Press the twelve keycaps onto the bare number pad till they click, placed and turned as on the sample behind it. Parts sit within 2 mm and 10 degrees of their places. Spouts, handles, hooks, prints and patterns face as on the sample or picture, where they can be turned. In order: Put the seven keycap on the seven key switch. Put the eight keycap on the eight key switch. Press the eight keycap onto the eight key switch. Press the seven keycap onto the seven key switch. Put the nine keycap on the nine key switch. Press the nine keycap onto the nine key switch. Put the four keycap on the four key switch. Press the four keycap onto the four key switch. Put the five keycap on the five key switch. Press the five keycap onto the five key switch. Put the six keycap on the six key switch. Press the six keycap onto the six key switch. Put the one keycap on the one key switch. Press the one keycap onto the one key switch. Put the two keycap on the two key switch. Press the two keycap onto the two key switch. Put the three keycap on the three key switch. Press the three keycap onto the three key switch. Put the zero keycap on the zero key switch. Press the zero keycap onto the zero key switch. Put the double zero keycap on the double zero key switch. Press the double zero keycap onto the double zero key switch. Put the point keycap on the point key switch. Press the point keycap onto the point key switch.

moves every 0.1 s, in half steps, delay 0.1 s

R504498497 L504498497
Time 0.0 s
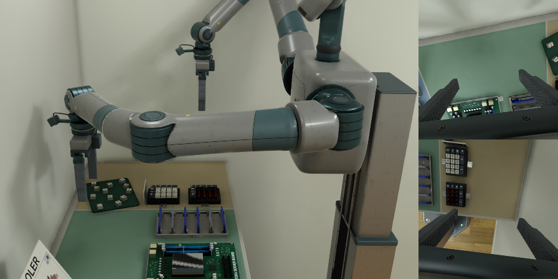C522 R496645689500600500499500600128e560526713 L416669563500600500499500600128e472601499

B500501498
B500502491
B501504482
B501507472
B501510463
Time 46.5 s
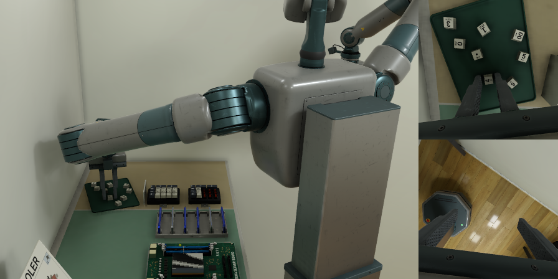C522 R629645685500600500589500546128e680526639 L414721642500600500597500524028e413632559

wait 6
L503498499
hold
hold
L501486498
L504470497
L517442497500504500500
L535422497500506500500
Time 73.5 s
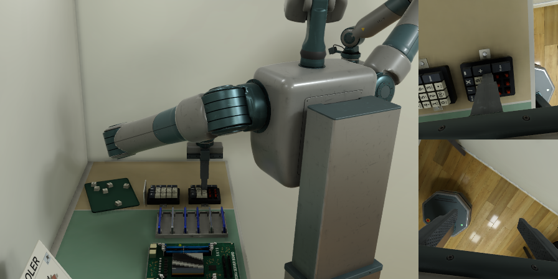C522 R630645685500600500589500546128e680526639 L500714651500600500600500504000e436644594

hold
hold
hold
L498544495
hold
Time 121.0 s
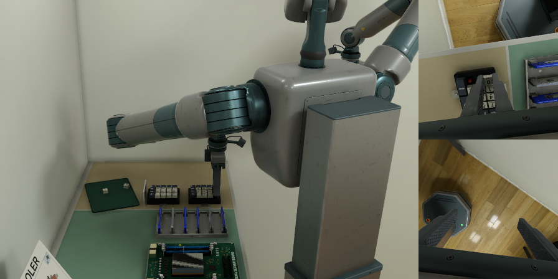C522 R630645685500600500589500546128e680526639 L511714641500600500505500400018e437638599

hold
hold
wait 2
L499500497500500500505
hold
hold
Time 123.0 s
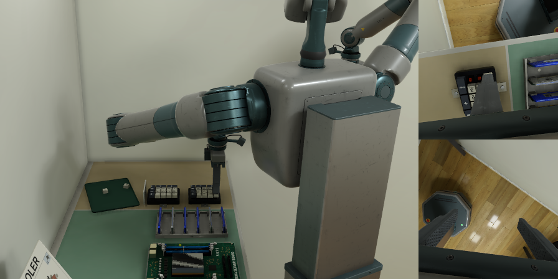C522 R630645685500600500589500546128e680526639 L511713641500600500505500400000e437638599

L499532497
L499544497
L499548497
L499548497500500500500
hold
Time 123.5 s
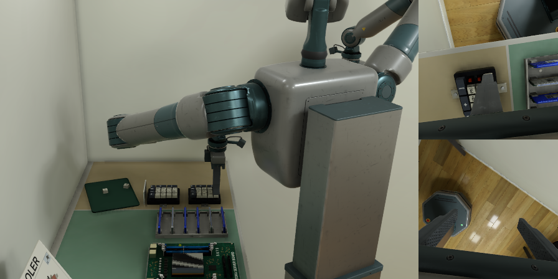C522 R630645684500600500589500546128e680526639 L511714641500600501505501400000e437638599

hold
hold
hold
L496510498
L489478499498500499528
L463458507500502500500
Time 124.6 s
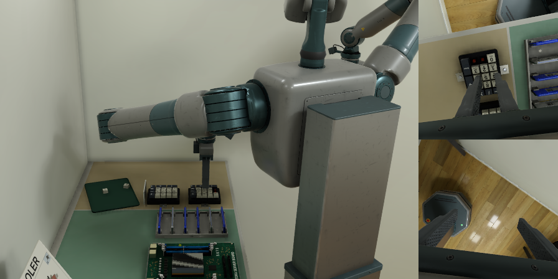C522 R630645685500600500589500545128e680526639 L501708644500600500502500400028e430631595

L348488542500510500500
L346492543502510501500e460462454
L347494539502510501500
L346496538502510501500
L347496539502510501500
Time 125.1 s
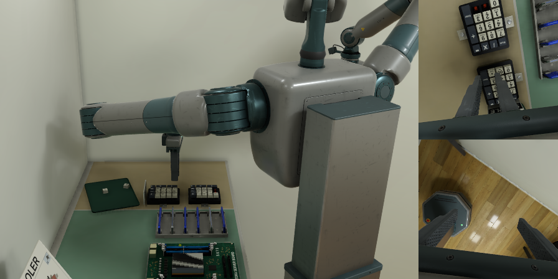C522 R630645685500600500589500546128e680526639 L473704652500600500495500400028e421624584

L347498541502510501500
L347504539502510501500
L350510538502510501500
L365528534501510503500
L386546529501510503500
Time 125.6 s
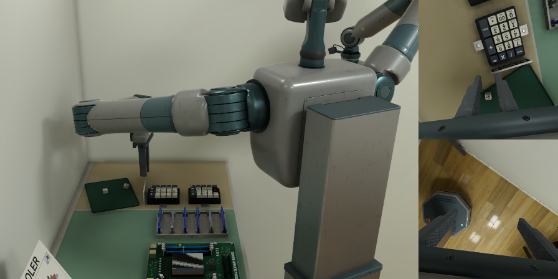C522 R630645685500600500589500546128e680526639 L441705661501600500488500401028e418621580

L421558520501510503500
L453558510502508501500
L478542505
hold
L498510499
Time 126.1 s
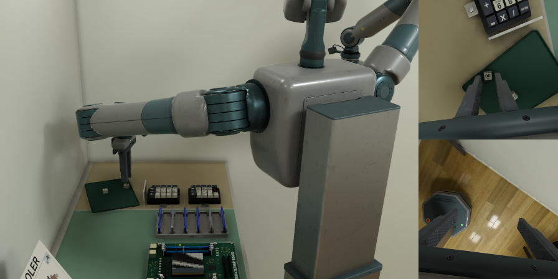C522 R629645685500600500589500546128e680526639 L426713665501600500482500402028e420625582

hold
hold
hold
L501512498500502500500
L501524498e508506511
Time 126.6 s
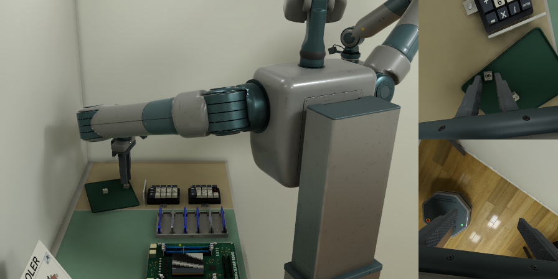C522 R630645685500600500589500546128e680526639 L425715665500600500482500402028e420626582

L501530498e510510512
L501526498
L499516497
hold
hold
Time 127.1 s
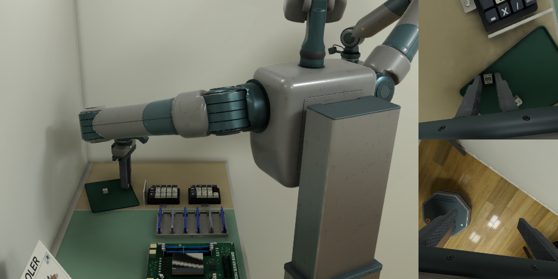C522 R630645685500600500589500546128e680526639 L425720665500600500481500402028e421627583

hold
L501500498500500500487
hold
hold
hold
hold
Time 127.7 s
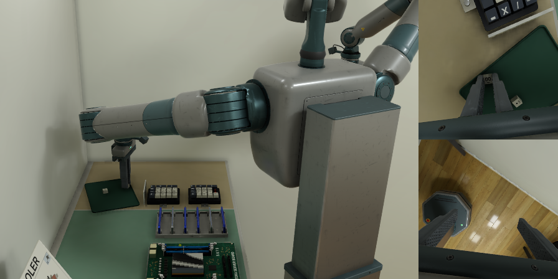C522 R630645685500600500589500546128e680526639 L425720665500600500481500402017e421627583

hold
L501488498
L502474496500496500500
L504450495500476500500
L512428495500450500500
L531414491500420500500
L556412485500398500500
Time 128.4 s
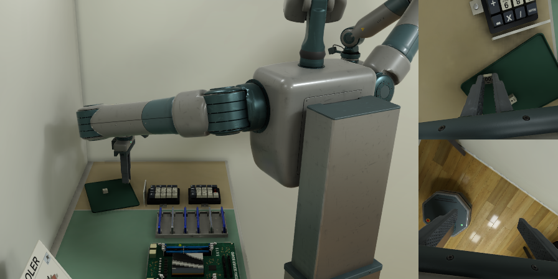C522 R629645685500600500589500546128e680526639 L426713665500600500495500400018e420625582

L581428480500386500500
L596448476500380500500
L609470473500380500500
L613484473498378499500
L616492472498378499500
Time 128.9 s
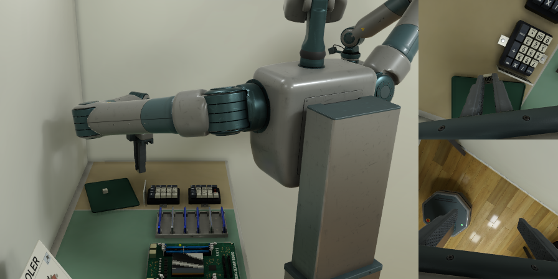C522 R630645685500600500589500546128e680526639 L442702661499600501563501422018e418622580

L618496473499378497500
L619498471501378498500
L620498469501376498500
L621500470500374500500
L621500470498374499500e534540535
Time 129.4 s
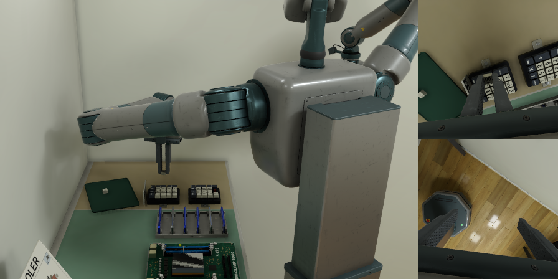C522 R630645685500600500589500546128e680526639 L464702656500600501600501491018e421628582

L623502471499374497500
L623504471501374498500
L624506469501372498500
L624510469500370500500
L624516469500370500500
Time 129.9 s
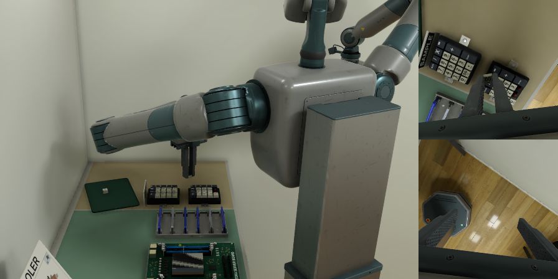C522 R630645685500600500589500546128e680526639 L485702652500600500579500561018e429637589

L619524471501376498500
L606532474501386498500e571576523
L579536479501408498500
L552536485501432498500
L529526492501460498500
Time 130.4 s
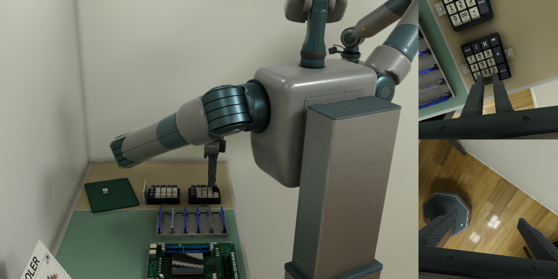C522 R630645685500600500589500545128e680526639 L508708647500600500509500600018e442652594

L512516495500478500500
hold
hold
hold
hold
hold
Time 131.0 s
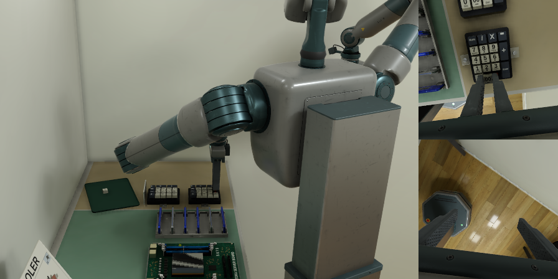C522 R630645685500600500589500546128e680526639 L510711646500600500495500600018e445656594

hold
hold
L497498496
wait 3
L501508498
L501518498
L501522498
L499516497
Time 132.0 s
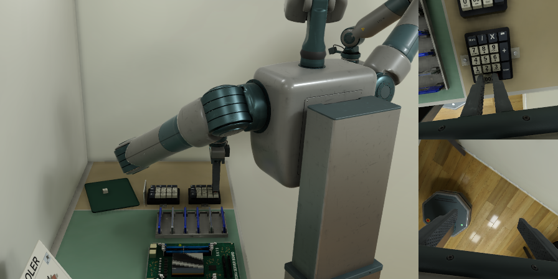C522 R630645685500600500589500546128e680526639 L510712646500600500495500600018e445656594

L499508497
hold
hold
hold
L501498498500500500505
hold
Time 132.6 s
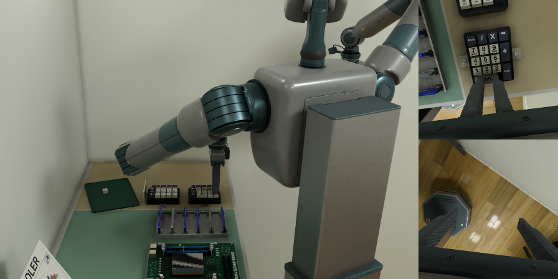C522 R630645685500600500589500546128e680526639 L510714646500600500495500600018e445657593

hold
L498494499
L496490498
hold
hold
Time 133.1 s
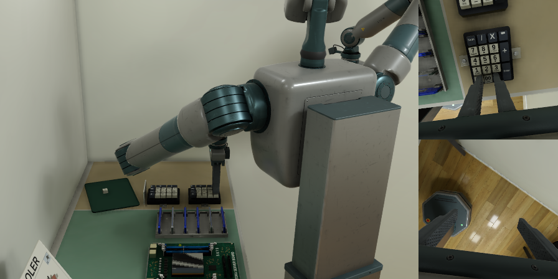C522 R630645685500600500589500546128e680526639 L510714646500600500495500600023e445657593

hold
hold
L499500497500500500477
L499502497
L499506497
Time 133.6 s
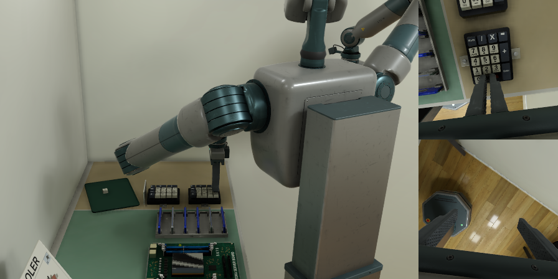C522 R630645685500600500589500546128e680526639 L510713646500600500495500600000e445657593

L499514497
L499530497
L499544497
L500548496
hold
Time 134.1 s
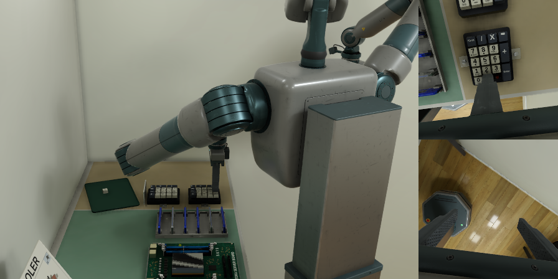C522 R630645684500600500589500546128e680526639 L510714646500600500495500600000e445657593

hold
L500546496
hold
hold
L497512496e494500495
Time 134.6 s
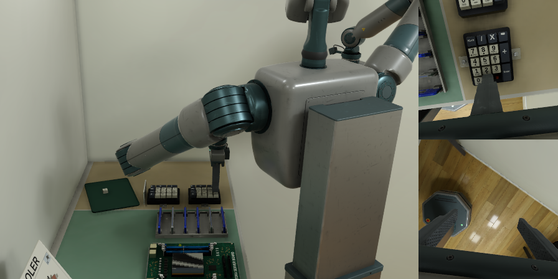C522 R630645685500600500589500546128e680526640 L510714646499600500495500600000e446658593

L490480497499502497528e485484499
L467462499499514497500
L437448501501526498500
L405446503503536499500
L382456500502540501500
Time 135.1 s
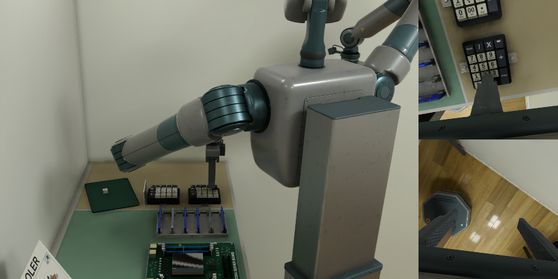C522 R630645686500600500589500545128e680526639 L505710647500600500503500600000e442654593

L366470506500542500500
L358480508500542500500
L354486511500542500500
L354490511500542500500e439446443
L353492509500544500500
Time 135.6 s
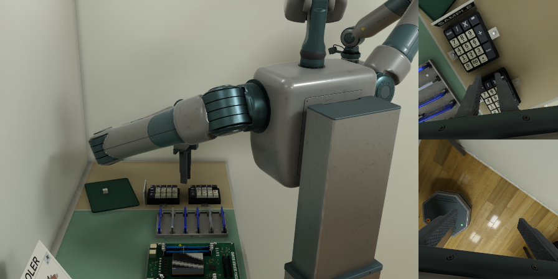C522 R630645685500600500589500546128e680526639 L480705649500600500530500595028e428644583

L353494509500544500500
L353496509502544501500
L353498509502544501500
L353498509502544501500
L353498509501544503500
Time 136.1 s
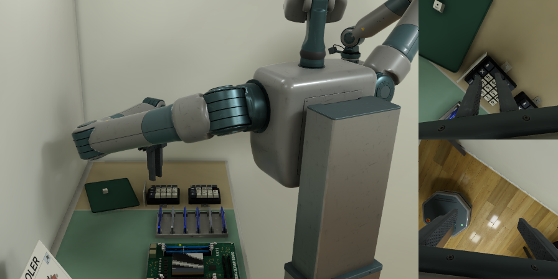C522 R630645685500600500589500546128e680526639 L455704651501600500553500585028e419635573

L355498509501542503500
L353500509501542503500
L355506509500544500500e490474497
L358514508500544500500
L372532507500544500500
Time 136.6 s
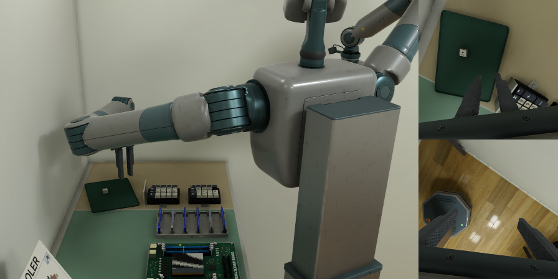C522 R629645685500600500589500546128e680526639 L425705653501600500577500564028e416630569

L393546505502542501500
L425554503501540503500
L455554500501534503500
L479538501501524503500
L492522498
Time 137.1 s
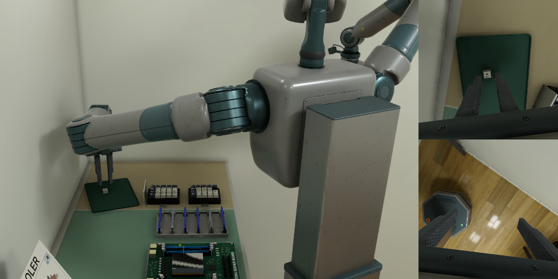C522 R629645685500600500589500546128e680526639 L407713654501600499591499542028e416630571

hold
hold
L501500498
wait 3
L503498499
hold
hold
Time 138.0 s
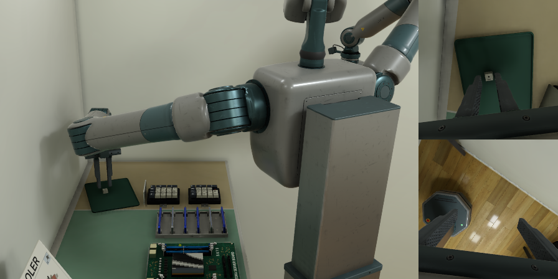C522 R629645685500600500589500546128e680526639 L407715654500600500592500539028e417631571

L503512499
L504524497
L504530497
L502526496
L501516498
hold
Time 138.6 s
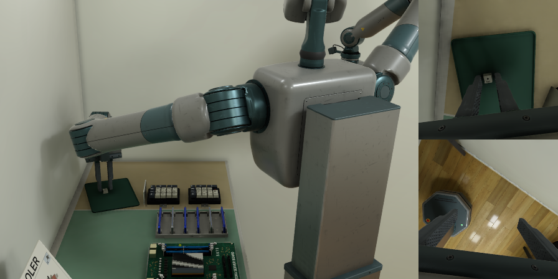C522 R629645685500600500589500546128e680526639 L407719654500600500592500539028e418633572

hold
hold
L501500498502502501487
hold
hold
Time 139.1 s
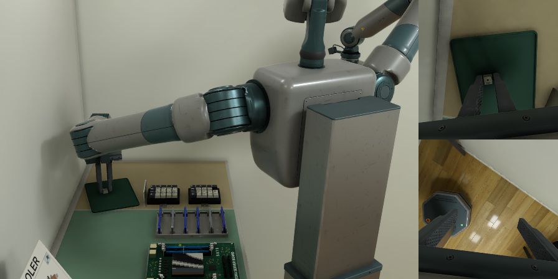C522 R629645685500600500589500546128e680526639 L407720654500600500592500539023e418634572

L499498497500500500500
hold
hold
hold
hold
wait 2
